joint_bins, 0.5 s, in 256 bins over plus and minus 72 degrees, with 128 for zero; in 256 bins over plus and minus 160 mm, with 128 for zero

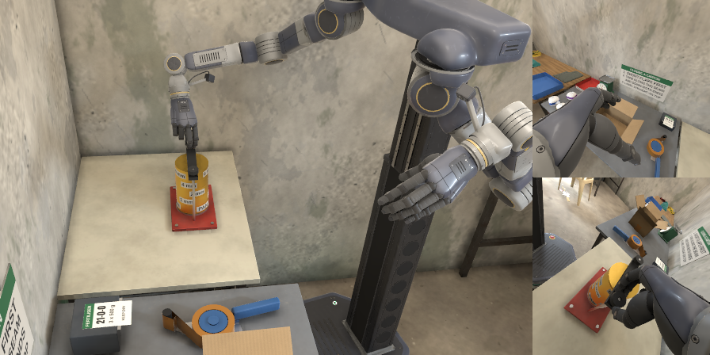R joints 64 55 -76 50 90 -87 -106, 453 -386 211, 0 -1 -100, 7 100 -1, 23, tips 14 29 123, 24 67 125, 6 66 124, -10 40 64, -21 39 57. L joints -42 -52 126 128 100 -83 32, 278 391 552, 49 -50 -71, -78 -62 -11, 96, tips 15 12 123, 21 -106 124, 4 -106 125, -13 -107 122, -28 -104 102. Torso joints 805. Base. Camera 828 1007 1132, -34 -73 -59, -92 38 7

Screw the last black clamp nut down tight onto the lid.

169 103 117 177 87 172 225 20 129 130 128 127 125 127 127 126 128 128 128 124 128 128 126 128 128 127 128 127 128 128 255 128 128 128 128 128 128 128 128 128 128 128 128 128 128 128 129 128 128 128
